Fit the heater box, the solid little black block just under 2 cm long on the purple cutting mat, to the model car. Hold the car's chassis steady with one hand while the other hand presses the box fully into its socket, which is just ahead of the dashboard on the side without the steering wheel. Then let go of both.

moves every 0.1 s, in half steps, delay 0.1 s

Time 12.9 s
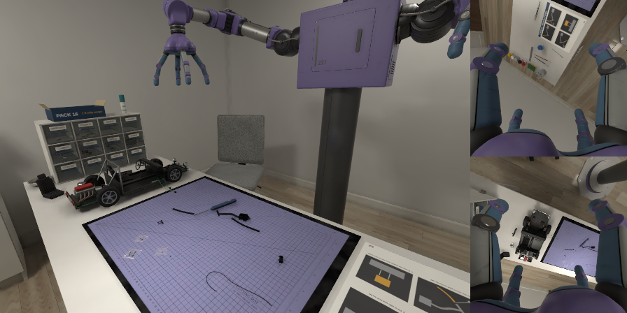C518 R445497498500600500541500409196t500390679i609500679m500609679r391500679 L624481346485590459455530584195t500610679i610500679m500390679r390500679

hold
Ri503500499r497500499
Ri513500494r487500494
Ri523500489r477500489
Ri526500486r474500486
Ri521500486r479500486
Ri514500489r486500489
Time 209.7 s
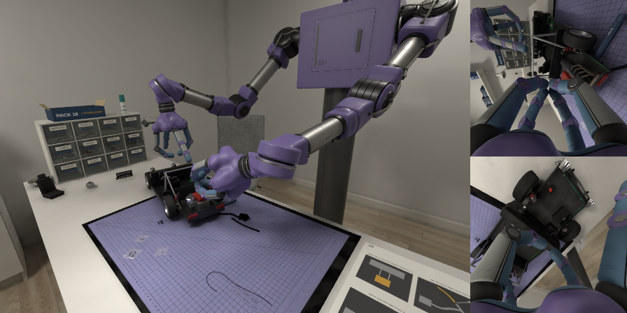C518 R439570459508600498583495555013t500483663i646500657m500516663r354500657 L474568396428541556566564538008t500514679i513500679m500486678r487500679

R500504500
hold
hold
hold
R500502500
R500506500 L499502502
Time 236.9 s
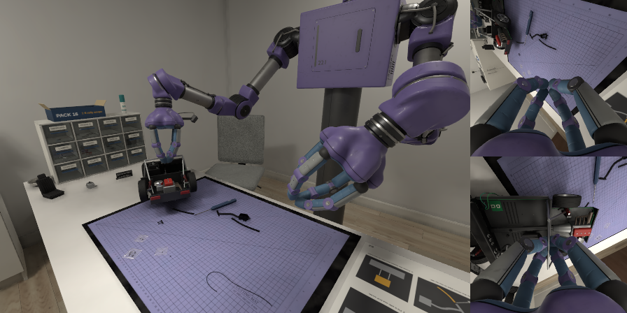C518 R435564437500597475458477412000t500491679i508498679m499508680r491501680 L534559353438574526575547546009t500514679i513500679m500486679r486500679

R458488490497526500500
R458486490497528500500
R457486494498528503500
R456486496498528503500
R457486499497528500500
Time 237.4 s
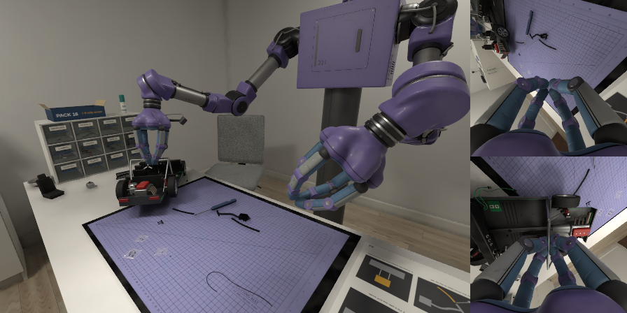C518 R423564434494596474437476426000t500491679i508498679m499507680r491501680 L534559353438574525576547546009t500514679i513500679m500486679r486500679

R458486500496528502500
R457486502498526503500
R458488504498526503500
R455486508496528502500
R457486512497528500500
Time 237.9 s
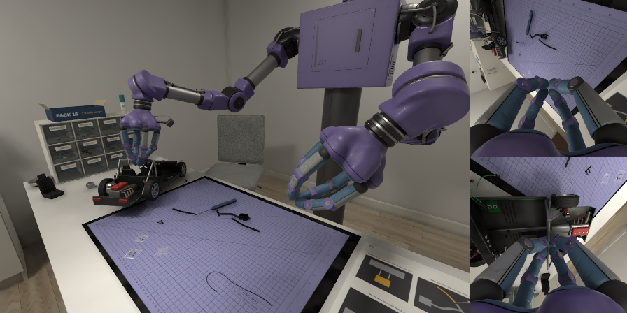C518 R411564434487596474421474445000t500492679i508498679m499507680r491501680 L534559353438574526576547546009t500514679i513500679m500486679r486500679

R459486513498528503500
R459486513498526503500
R461486517498526503500
R460486518498528503500
R462488519498528503500
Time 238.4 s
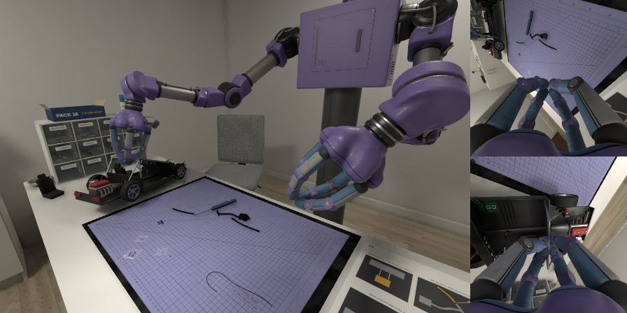C518 R399564437480595476410473467000t500492679i508498679m499507680r491501680 L534559353438574526576547546009t500514679i513500679m500486679r486500679

R464486519498526503500
R469486520498524503500
R473486520498520503500
R477486518498516503500
R484486513499514502500
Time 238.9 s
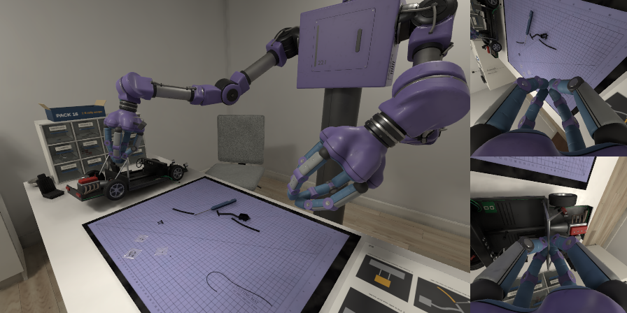C518 R390564442473594480405471489000t500491679i508498679m499507680r491501680 L534559353438574526576547546009t500514679i513500679m500486679r486500679

R489488512499512502500
R493488507499508502500
R497486505
R499486502
hold
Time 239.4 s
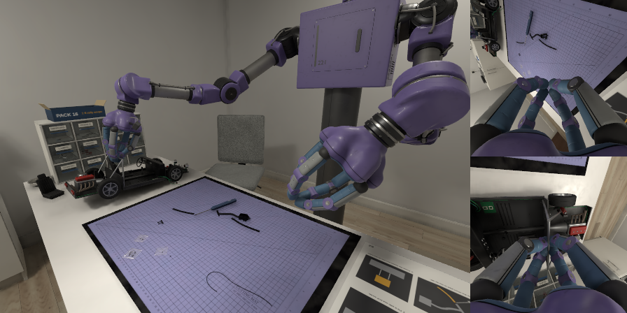C518 R386564445471594481405470498000t500491679i508498679m499507680r491501680 L534559353438574526576547546009t500514679i513500679m500486679r486500679

hold
hold
hold
hold
R503486500
hold
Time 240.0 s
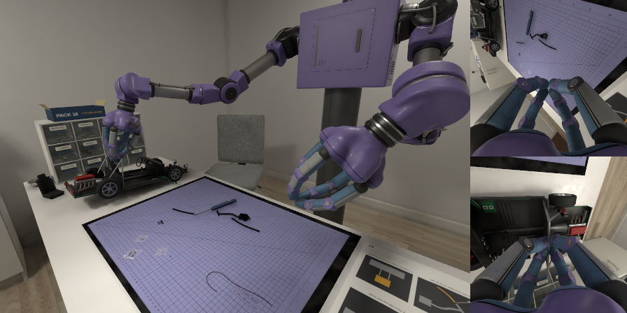C518 R386564445471594481405470498000t500491679i508498679m499507680r491501680 L534559353438574526576547546009t500514679i513500679m500486679r486500679

hold
hold
hold
R501490498
R500494497
R498496496499502502500
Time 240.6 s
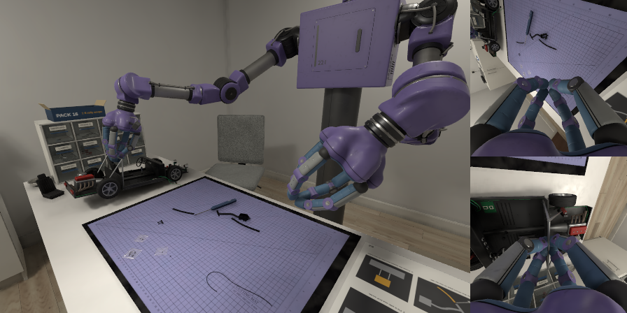C518 R386564445471594481405470498000t500492679i508498679m499507680r491501680 L534559353438574526576547546009t500514679i513500679m500486679r486500679

R496498495
R496498495
R498500496
R497500498
R497500498
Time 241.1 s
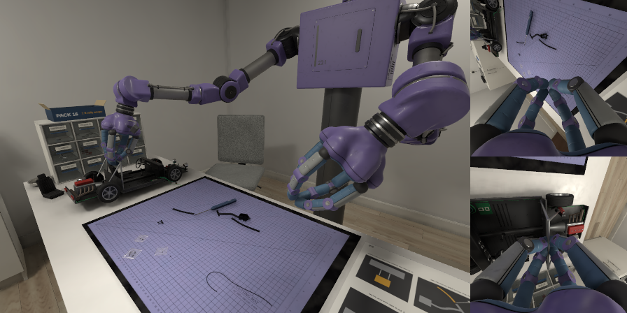C518 R385567443470594481405469499000t500492679i508498679m499507680r491502680 L534559353438574526576547546009t500514679i513500679m500486679r486500679

R497496498
R500494497
R500494500
R500496500
R502496501
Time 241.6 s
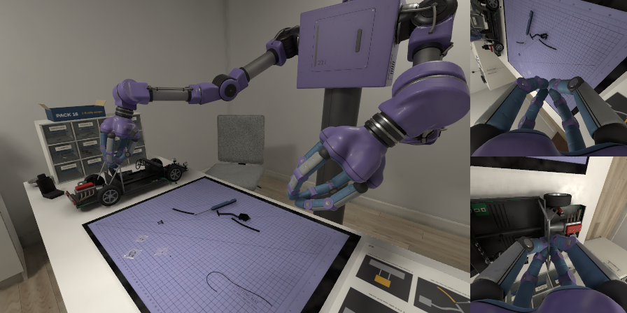C518 R384570442470594481405469499000t500492679i508497679m499507680r491501680 L534559353438574526576547546009t500514679i513500679m500486679r486500679

R502496501
hold
R502498501
hold
hold
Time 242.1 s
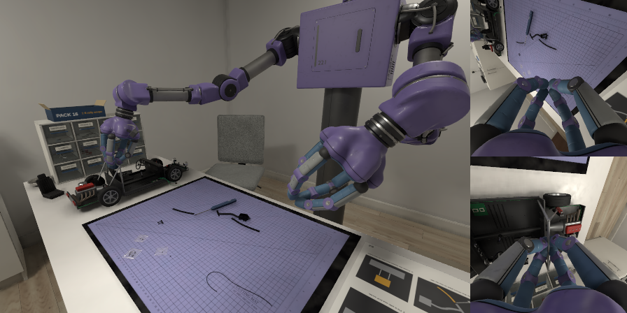C518 R384570442470593481405469499000t500492679i507497678m498507680r491502679 L534559353438574526575547546009t500514679i513500679m500486679r486500679

hold
R502496501
hold
hold
R500508500t500513493i483503490m502482488r519498488
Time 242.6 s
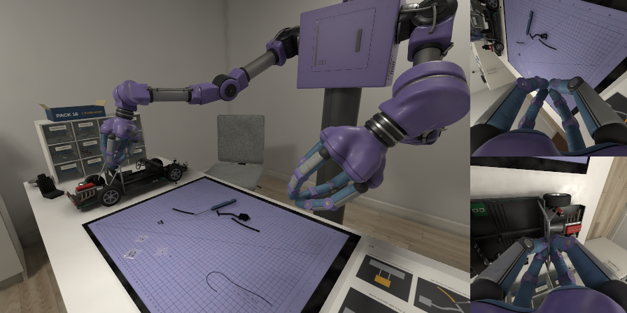C518 R384570442470593481405469499000t500492679i507497678m498507680r491502679 L534559353438574526575547546009t500514679i513500679m500486679r486500679

Rt500501500i501502501m501501500r501498500
R502506501t500488501i513503501m502513500r489498500
R502506501t500485499i517502501m501518501r486498499
Ri512501499r489499498
Rm500507499
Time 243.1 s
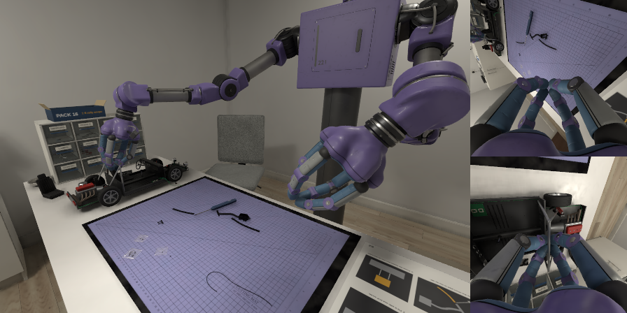C518 R384571442470593481405469499015t500483680i517499679m500516680r484501679 L534559353438574526575547546009t500514679i513500679m500486679r486500679

Ri501500499m500501498
hold
hold
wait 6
R500502500
hold
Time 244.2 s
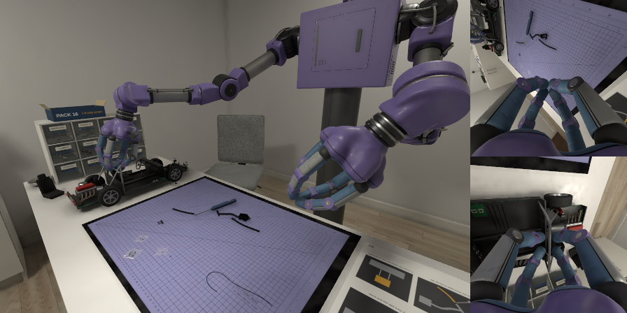C518 R384572442470593481405469499028t500476679i523500679m500523679r477500679 L534559353438574526575547546009t500514679i513500679m500486679r486500679

R500502500
hold
hold
R502496501
R502492501
R505486503
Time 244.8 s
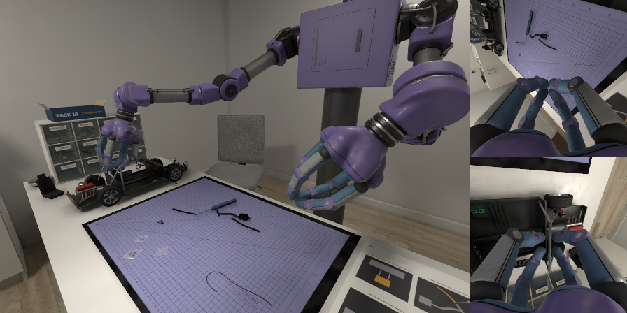C518 R384572443470593481405469499028t500476679i523500679m500523679r477500679 L534559353438574526575547546009t500514679i513500679m500486679r486500679

R507482505
R508474506
R508468506
R511464508
R511462508
